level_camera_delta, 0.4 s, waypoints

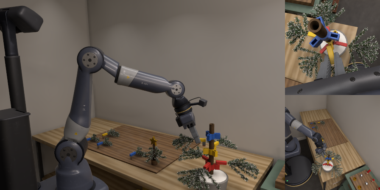R 208 359 930, 39 92 -6, -18 1 -98, 11. Base. Camera 590, -1 18 98, 100 4 0

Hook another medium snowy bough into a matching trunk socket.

R506506500500500500489 B500500500
